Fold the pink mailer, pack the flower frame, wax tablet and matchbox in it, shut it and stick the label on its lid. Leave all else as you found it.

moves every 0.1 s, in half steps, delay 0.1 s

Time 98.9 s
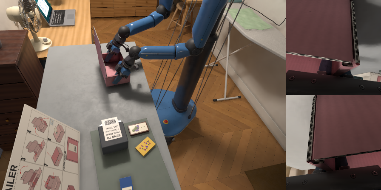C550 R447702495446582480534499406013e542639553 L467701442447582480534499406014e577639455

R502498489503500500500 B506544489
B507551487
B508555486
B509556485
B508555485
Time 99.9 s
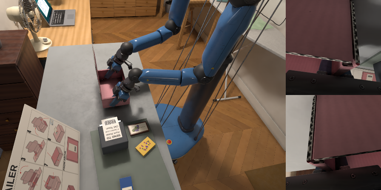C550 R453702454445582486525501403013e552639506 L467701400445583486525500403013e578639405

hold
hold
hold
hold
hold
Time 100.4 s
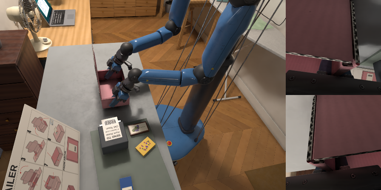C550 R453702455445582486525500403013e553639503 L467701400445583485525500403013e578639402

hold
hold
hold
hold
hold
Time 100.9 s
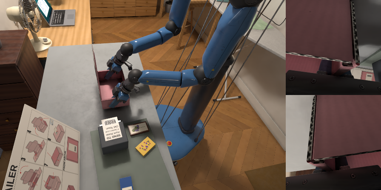C550 R453702454445582486525500403013e553639502 L467701399445583486525500403013e578639401

R506500525 L506500525
R511500549 L511500549
R510502552 L510502552
R508504546 L508504546
R504508529 L504506529
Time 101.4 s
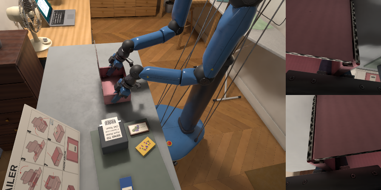C550 R455702463445582486525500403013e557639505 L469702409445582486525500403013e578639402

R501508512500500500514 L501508512500500500514
R500506503 L500506503
hold
hold
hold
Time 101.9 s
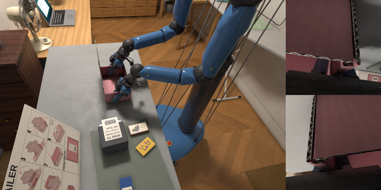C550 R455703466445582486525500403026e559639506 L469703411445582486525500403027e578639402

hold
R506496501 L504494502
R525464507 L524466505
R545430512 L544434510
R555416514500496500500 L555420512
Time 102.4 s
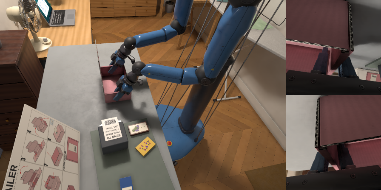C550 R459698467445582486525500403027e562639508 L472698412445583486525500403027e580639402

R549418516498492501500 L556424506500500497511
R517442517497482502500 L550454471503498488500
R487468517497470502500 L545486433507498475523
R472480516495464504500 L539510415508498470500
R471482514494464502503 L538520413509496469526
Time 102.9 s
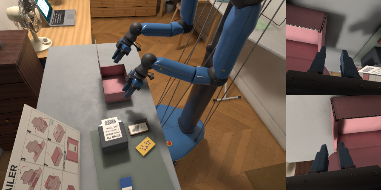C550 R465682472447581474542498409027e572638511 L487685404456589488526500403043e592638399

R475484516496464501500 L540522412509496469500
R477482516495464504500 L543522412508498470511
R479480518495464504500 L544520411508498470500
R479482518495464504500 L544520411508496470511
R477482516495464504500 L541520411506496468500
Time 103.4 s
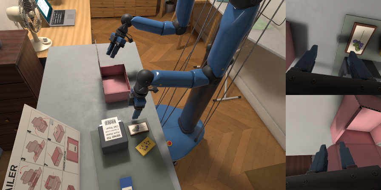C550 R458677476458578453571495429030e563639507 L499691380483598496528501404080e587639402

R476482515496464501500 L537518419506496471500
R476482518496464501503 L522512449504498482500
R477482519494466502500 L509504481
R480482520495466504500
R481482519495464504500
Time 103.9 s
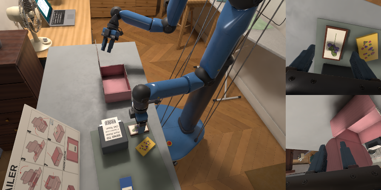C550 R451672481475574437590494458033e546638508 L505694366500600501530501405084e578639399

R481482514496464501500
R479482508496466501500
R477484502495464504500
R476484498495464504500
R477484492496466501500
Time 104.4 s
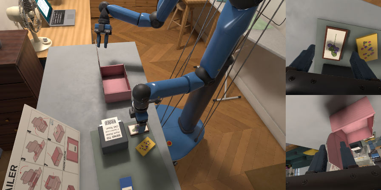C550 R445667483497570429600496492033e528633512 L505694366500600500530500405084e578639400

R476486488496466501500
R477486485495464504500
R477486482495466504500
R486492488498480501500
hold
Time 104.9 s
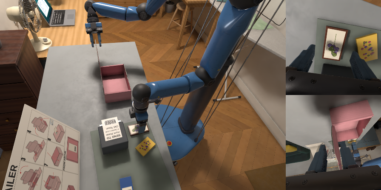C550 R439664479519567428597498524033e508623513 L505694366500600500530500405084e578639399

hold
R503498500
hold
hold
R500500500
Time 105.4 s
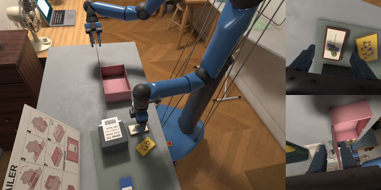C550 R439664479520567428597498525033e507622513 L505694366500600500530500405084e578639399

R503498500
R504498502
hold
hold
hold
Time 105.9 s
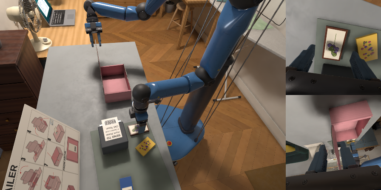C550 R439664479520567428597498525033e507622513 L505694366500600500530500405084e578639399

L499536498499498498500
L499568498499496498500
L500558500
L500532500
L500514500
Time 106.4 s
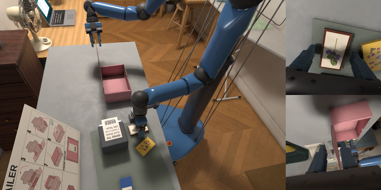C550 R439664479520567428597498525033e507622513 L505705366501600500532500405084e577639399

hold
hold
L502500499500500500467
hold
hold
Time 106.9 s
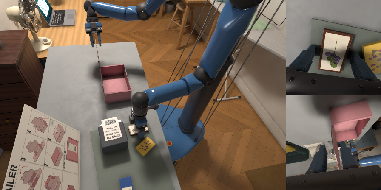C550 R439664480520567428597498525033e507622513 L505707366500600500532500405084e577639399

L500498500
hold
hold
hold
L500500500501500502493
L500500500501500502504
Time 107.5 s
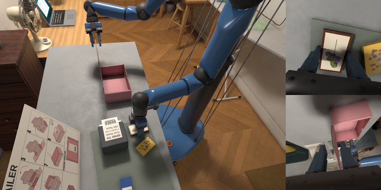C550 R439664479520567428597498525033e507622513 L505706366500600500532500405057e577639399

L500500500500500500500
hold
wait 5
L502498499
hold
hold
